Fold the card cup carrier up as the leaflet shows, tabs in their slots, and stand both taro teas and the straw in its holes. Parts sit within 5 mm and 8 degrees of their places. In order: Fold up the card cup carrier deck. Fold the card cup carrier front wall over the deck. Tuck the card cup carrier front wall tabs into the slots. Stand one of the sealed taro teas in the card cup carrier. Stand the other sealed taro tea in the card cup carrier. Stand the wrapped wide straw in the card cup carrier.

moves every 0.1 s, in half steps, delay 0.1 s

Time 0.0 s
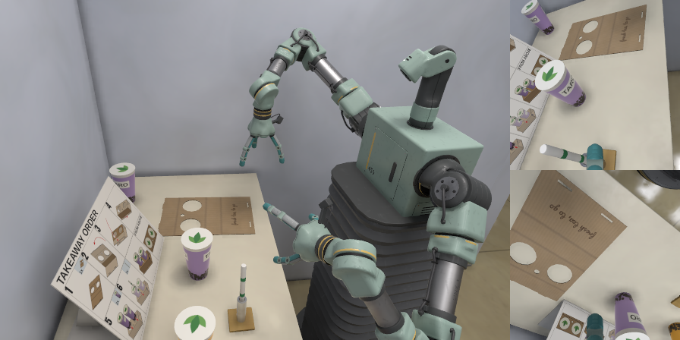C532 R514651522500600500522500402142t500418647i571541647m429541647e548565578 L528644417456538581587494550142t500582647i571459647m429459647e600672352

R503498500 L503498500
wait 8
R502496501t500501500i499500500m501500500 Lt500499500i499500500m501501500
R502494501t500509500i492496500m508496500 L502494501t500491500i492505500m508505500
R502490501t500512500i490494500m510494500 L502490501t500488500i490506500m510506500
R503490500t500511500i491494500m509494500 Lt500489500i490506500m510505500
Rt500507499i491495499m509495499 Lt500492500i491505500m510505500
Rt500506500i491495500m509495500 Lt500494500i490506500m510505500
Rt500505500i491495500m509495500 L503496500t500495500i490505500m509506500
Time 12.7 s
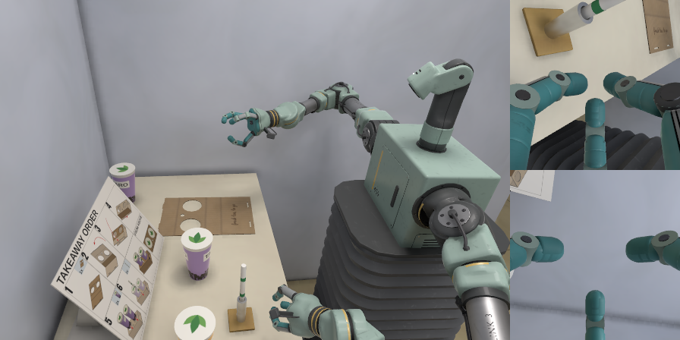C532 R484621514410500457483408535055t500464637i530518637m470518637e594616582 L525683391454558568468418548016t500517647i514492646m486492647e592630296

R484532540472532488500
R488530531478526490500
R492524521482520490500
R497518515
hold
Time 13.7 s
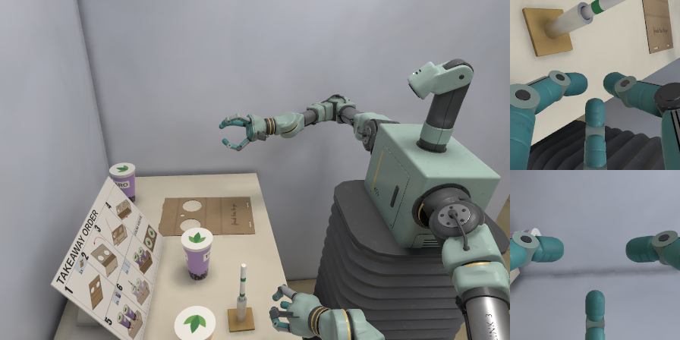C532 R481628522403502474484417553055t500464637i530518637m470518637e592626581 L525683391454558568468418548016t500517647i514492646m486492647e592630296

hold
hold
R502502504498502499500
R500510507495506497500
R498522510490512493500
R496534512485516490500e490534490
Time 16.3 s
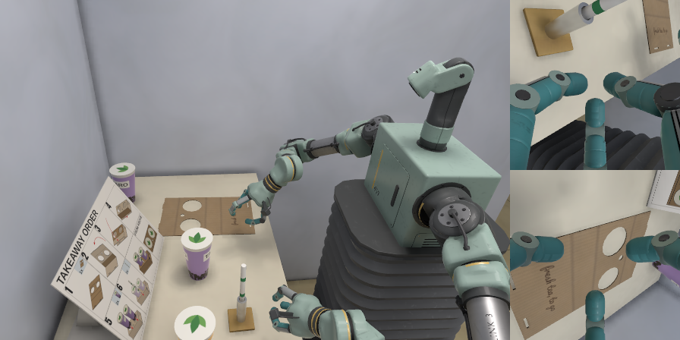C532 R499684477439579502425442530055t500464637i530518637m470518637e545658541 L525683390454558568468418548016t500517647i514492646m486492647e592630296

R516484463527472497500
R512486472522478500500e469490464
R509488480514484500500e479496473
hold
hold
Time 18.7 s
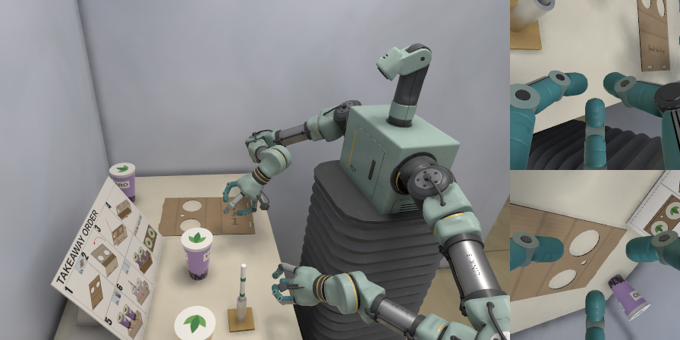C532 R490682483440580494421439493055t500464637i530518637m470518637e516656551 L527683408444558559460418542016t500517647i514492646m486492647e609629325

R500498510500500500500
hold
R501498506
hold
hold
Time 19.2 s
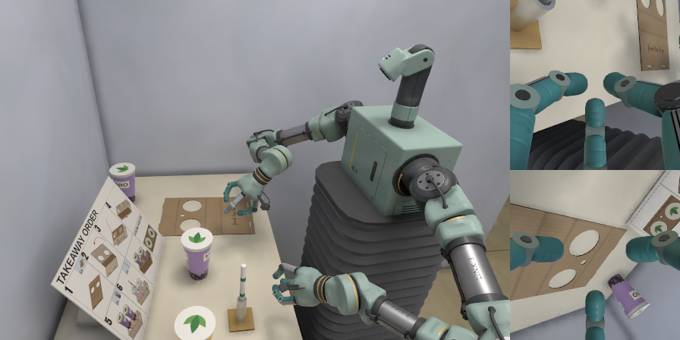C532 R490682483440580494421439493055t500464637i530518637m470518637e516656552 L527683408444558560460418542016t500517647i514492646m486492647e608630325

hold
hold
hold
R494498513500500497500 L490498525
R485500521501500496500 L479500544
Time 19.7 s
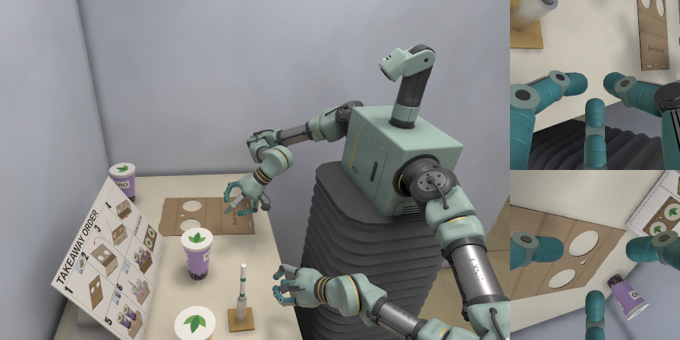C532 R491681483440580495421439493055t500464637i530518637m470518637e516656552 L527683408444558560460418542016t500517647i514492646m486492647e608630325

R478502528500500493500 L469502566
R473504532500500493500 L463504577
R470504535500500490500 L459504586
R468504539500500490500 L457504590
R467504540501500491500 L456506591
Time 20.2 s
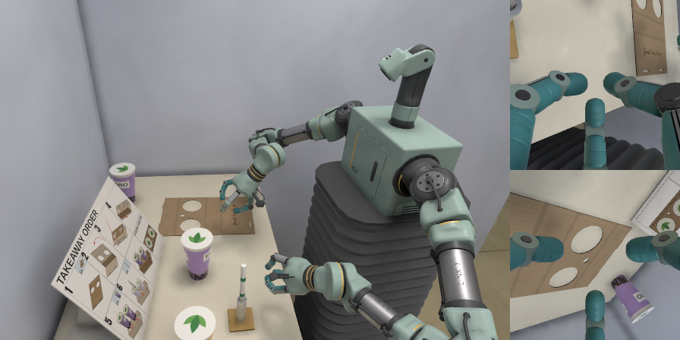C532 R486682487443582495418443493055t500464637i530518637m470518637e519656557 L521684419444558560460418542016t500517647i514492646m486492647e597639329

R467506540501500491500 L456508591
R466508542501500488500 L456508591
R466508542501500488500 L456508594
R466510542501500488500 L455508593
R466510542501500488500e513500519 L456510594
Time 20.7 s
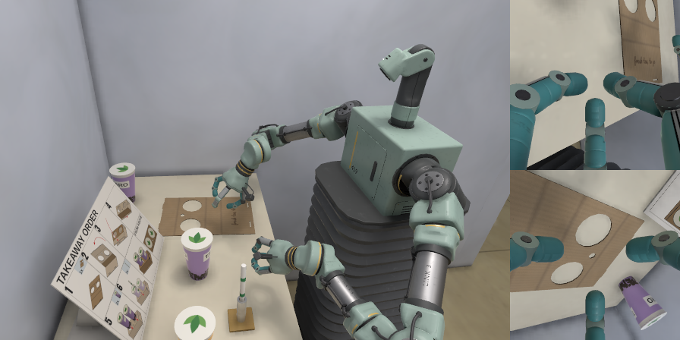C532 R479684495450586496414449492055t500464637i530518637m470518637e522654563 L512686437444558560460418542016t500517647i514492646m486492647e580652340

R464512541501500488500 L456510591e424548581
R464512541501500488500 L456512591e430546583
R464514541501500488500 L456512591e433542585
R465512539501500488500 L456514591e438534586
R468514539500500486500 L457514590e441530588
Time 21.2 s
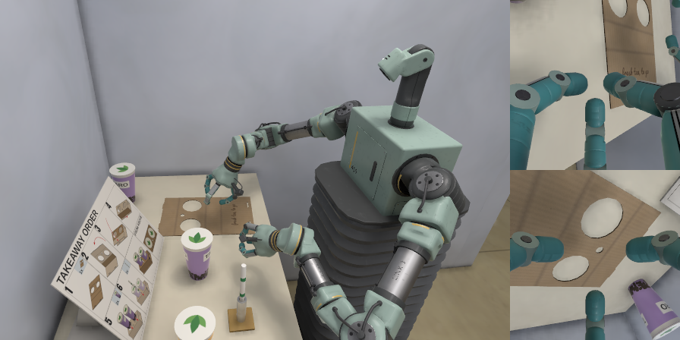C532 R471688504458590496410457492055t500464637i530518637m470518637e524654568 L502689456444558560460418542016t500517647i514492646m486492647e562663359

R468516539500500486500 L457516590e445526589
R469518537500500486500 L457518590e450524589
R468518536502500487500 L458520588e453520589
R469518534502500487500 L458520588e458518588
R471518531502500487500 L460522585e463514589
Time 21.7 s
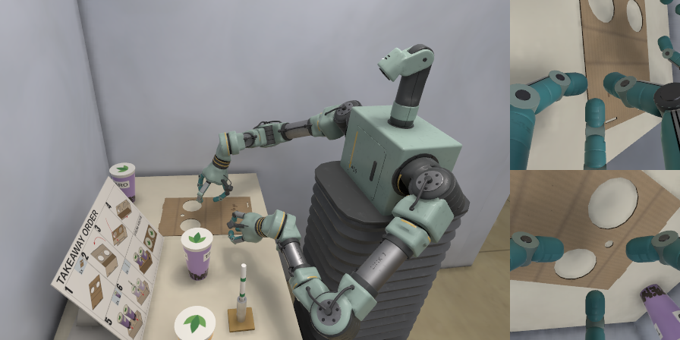C532 R466691511466594496406466492055t500464637i530518637m470518637e524653569 L494693472444558560460418542016t500517647i514492646m486492647e554667373

R473520528502500487500 L460522582e468512585
R477520526502500487500 L463524577e473510581
R480520522502502487500 L466526569e477508574
R483518520502502487500 L473524559e481506565
R489512512 L483516539e488504545
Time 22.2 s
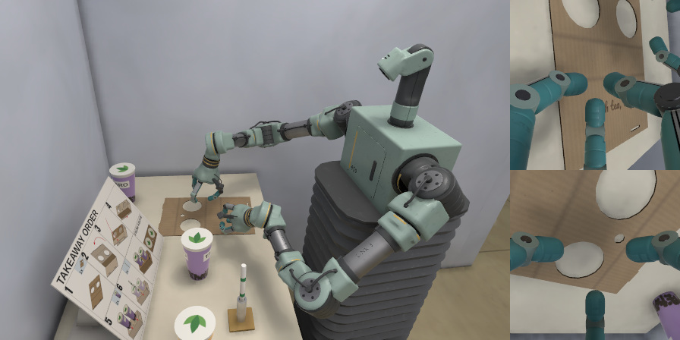C532 R460696517476597498403476492055t500464637i530518637m470518637e523653567 L485698490444558560460418542016t500517647i514492646m486492647e547670392

R495506507 L492508521e493502524
L498502506e496500509
R503496500500500500500 Le498500503
hold
R503496500
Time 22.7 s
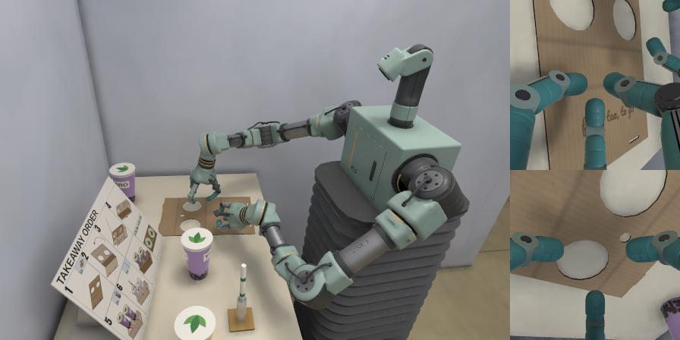C532 R459698519479598498403479492055t500464637i530518637m470518637e522653566 L483700494444558560460418542016t500517647i514492646m486492647e546670395

L503498500500502500500
hold
hold
R502496497
hold
hold
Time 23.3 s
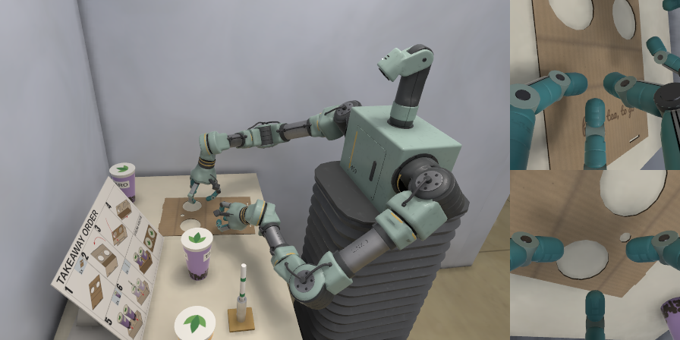C532 R459698519479598498403479492055t500464637i530518637m470518637e522653566 L483701494445558560461418542016t500517647i514492646m486492647e546670395

R491532491501498484500 L489520505
R482564487505498469500 L476544513499498502500
R478588487505498457500 L470562518
R481588489504500456500 L472564519
R490574493503500468500 L482558515
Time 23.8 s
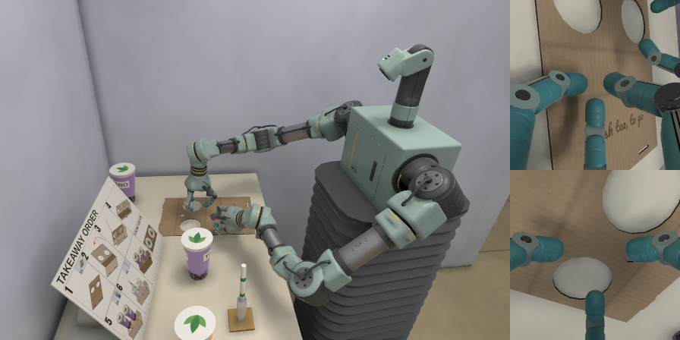C532 R456710517498600500400498491055t500464637i530518637m470518637e517654555 L479709496444558559461418542016t500517647i514492646m486492647e546672400

R500558497502500480500 L492550511
R506536499 L499534504
hold
L503514500i501496501m499496501
Lm498494502
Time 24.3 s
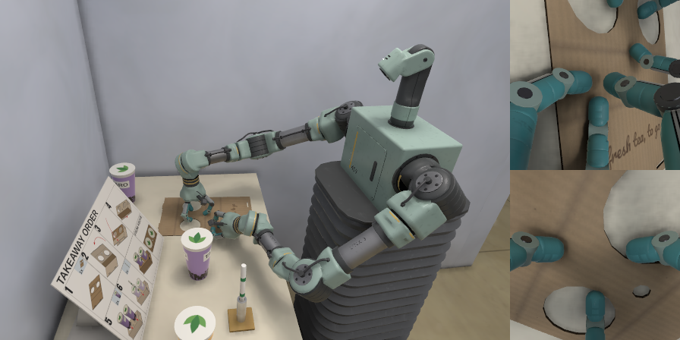C532 R456717517507600501401507491055t500465637i530518636m470518636e515655548 L477714498443557559461418542014t500517647i514497645m487497645e547673403

Li501494502m497493502
Ri501500501m499500501 Li501493502m497492503
Rt500502498i497497496m503498496 Li501492503m496491503
R503504500t500505496i496497496m504497496 Li502491503m496490503
R501504498m501500500 Li502490503m496489504
R501502498i496498499m500501502 Li502489503m496488504
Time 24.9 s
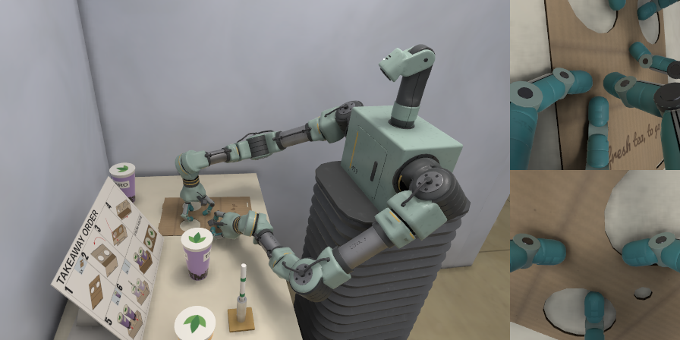C532 R456718517507600501401507491049t500468634i527515633m470516634e515656548 L477714498444557560461418542013t500517647i514497645m488496645e547673403

Li502489503m495487504
Rt500502500 Li502488503m495487504
Ri500500501 Li501487503m494486504
Rt500502500i500501500 Lm494486504
Ri500500499 Li502487503m494486504
Rt500504499i497498498m503500499 Li502486503m493485505
Rt500506498i493495497m508497497
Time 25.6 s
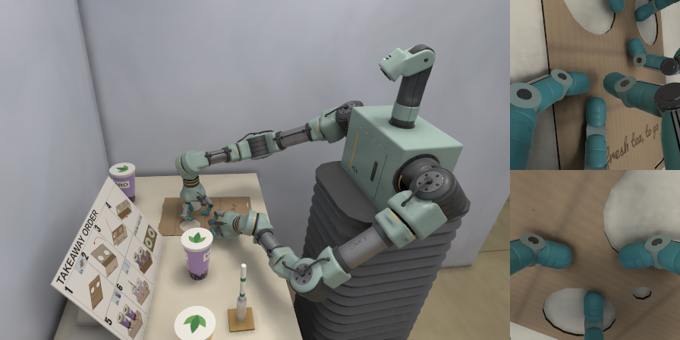C532 R456718517507600501401507491044t500472633i525514632m470516634e515656548 L477713498443557560462418542015t500517647i514494646m487494646e547673403

Rt500509496i489493494m513494495
R503500500i488494494 Li502486502m492485504
Rt500502499i490495495m512496496
Rt500492504i499501501m507500499 Li503486502m492485504
Rt500492504m508500498
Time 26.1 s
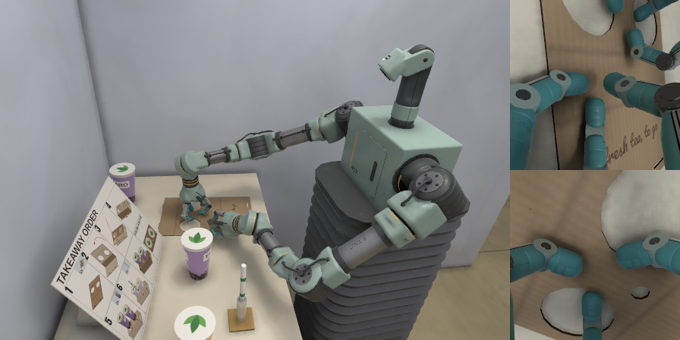C532 R455718517507600501401507491039t500478630i525513632m470514634e514656548 L477713498443557560462418542015t500517647i514493646m487493646e546673403

Rm509500497 Li503486503m491485505
Rm509499497 Li503486503m491484505
Ri497500499m510498497 Li503485503m490484505
Rm511497497
Lm489484505
Ri496500498m512497496
Ri495500498m513497496
Ri494500498m513496495 Lm488484506
Rm514496495
Ri493500497m514496494
Ri492500497m515495494 Lm487484506
Rm516495493
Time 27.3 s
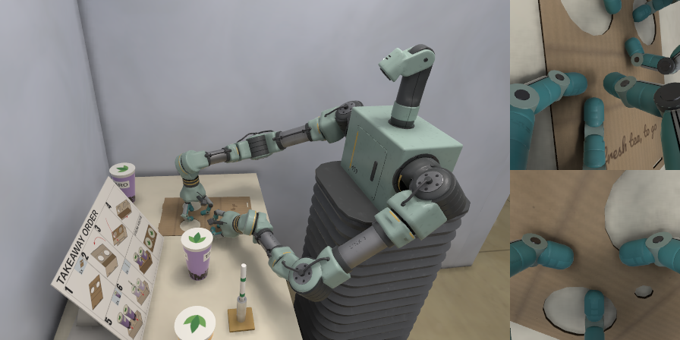C532 R455718517507600501401507491044t500473633i527514633m472515634e515656548 L477713498443556560462417542016t500517647i514492646m487492646e546673403

Ri491500497 Lm486484505
R502498494499500502500m517495493
R499498494498500503500i490500496m518494492
R499496494499500504500 Lm485484505
R501496496499500504500i489500496m519494491
R502494494499500504500i488500496 Li504486503
Rm519495491 Lm485484506
R502492494498500503500i487500495m520495490
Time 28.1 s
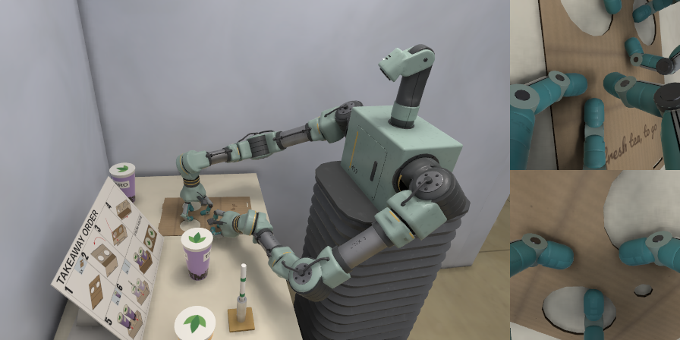C532 R455718517504600501401504491043t500473633i527513633m473514634e515656549 L477713498443556560462417542016t500517647i513492646m487492646e546673403

R502492494499500504500i486500495
R503492495498500506500m521494489 Lm484484506
R503492495i485500494
R503492495498500506500m522494488 Li505486504
R503490495498500506500i484500494
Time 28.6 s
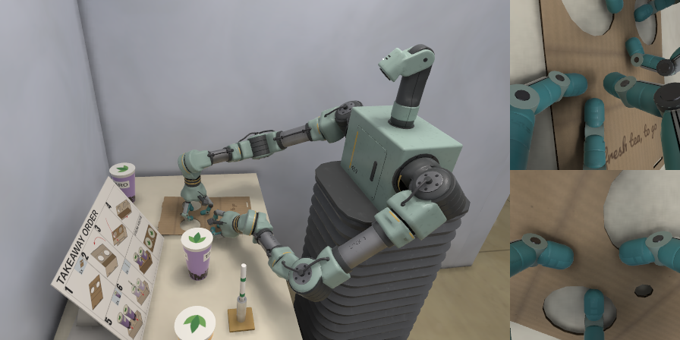C532 R455717517502600500400502491043t500473633i527514634m473515634e516656551 L477713498443556560462417542016t500517647i513492646m487492646e546673403

R503490495498500506500i483500493m523494487 Lm484484506
R503488495500500507500
R506488495499500509500i482500492m523493486 Li506486503
R506488495499500509500m524493486 Li507486503m484484505
R506486495498500510500i481500492m524493485
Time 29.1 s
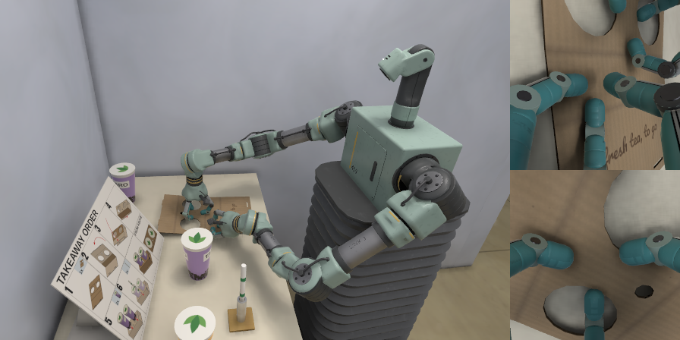C532 R455716517498600500400498491043t500473633i527514634m473515634e517657553 L477713498443556560462417542016t500517647i513492647m486492647e546673403

R508486496498500510500i481500491
R508484496498500513500i480499491m525492484 Li507486504
R509482494497500515500i480499490 Li508486504
R511480495497500518500i479499490m526492483
R513480495498500520500
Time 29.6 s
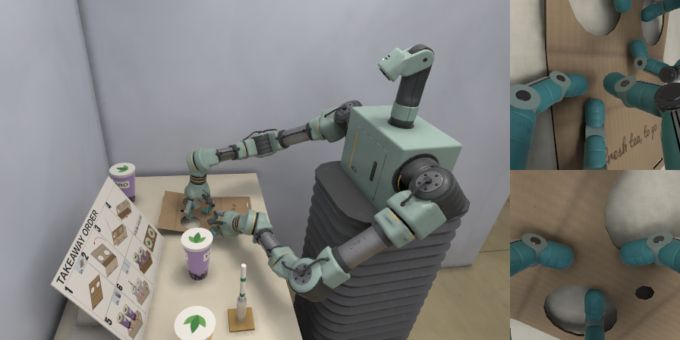C532 R456715518489599499401489491043t500473633i527515634m473515634e521658558 L477713498443557560462418542016t500517647i513492646m485492647e546673403

R516478494497500522500i478499489m526492482 Li509485504
R519476494497500525500 Lm485484505
R523476494497500529500i477498488m527491481 Li510485505
R528476495496500534500 Li510484505
R532476493495498535500i477497487m528490480 Lm486485505
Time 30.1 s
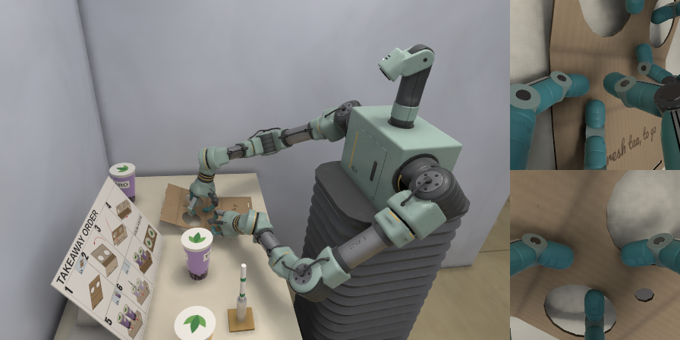C532 R458712518474596499404474491044t500473633i526516634m472515634e527660566 L477713498443556560462417542017t500517647i512493646m484491647e546673403

R536478494494498537500i477496487m529490480 Li511484505m487485505
R537482492494498537500i477495486m529491479 Li511483505
R540488491495498538500m530491479
R540492491495498535500 Li512483506m488484505
R539494493494498533500i476494485m530490479 Lm489484505
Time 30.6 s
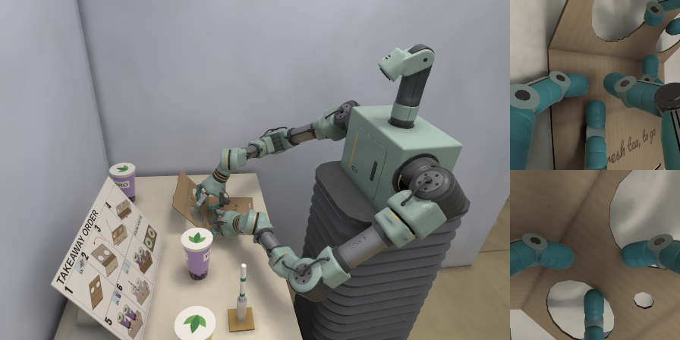C532 R463708519451587497413451492044t500473633i526516634m472515634e538663575 L477713498444557560462418542018t500517647i513491646m484492647e546673403

R532496493494498525500m531490479
R523498492i476493484m531490478 Li512485505
Lm490485505
Ri475493483 Lm490485504
Ri475493483
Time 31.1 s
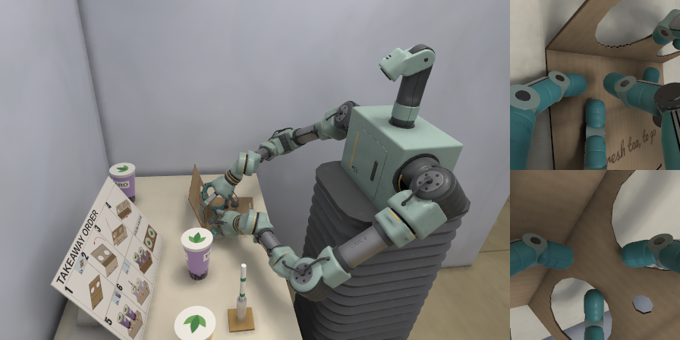C532 R466707519439579496421439492044t500473633i526516634m472515634e543665578 L477713498444556560462417542018t500517647i513491647m484492647e546673403

Ri474492482m531491478 Li512485504m490485504
Rt500495500i478494483m528493480
R513502492498502499500t500492505i479496493m528495490 Li512486504m491485504
R518500495498506499500t500491507i480497495m527496492
R518500495497508498500t500494505i481497496m526496493
R515500496498506496500t500495503i482496495m525494492 Li512486505m491485504
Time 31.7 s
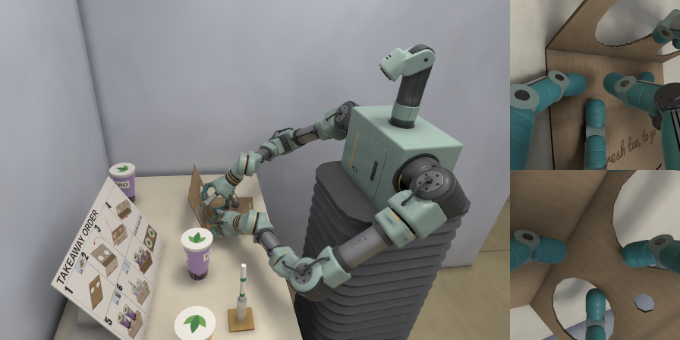C532 R467707519439579497421439494051t500464639i526519637m473518637e543665578 L478713498444557560462417542018t500517647i514491647m485492647e546673403

R508502496499502494500t500499501i483495494m524493491
R503502495i484495494m523493491 Lm492485504
R502502494500498493500t500501499i485495494m521493490
R502502494500498493500i486495494m520493490 Lm492485503
R500502493500498490500m519493491 Li513486504
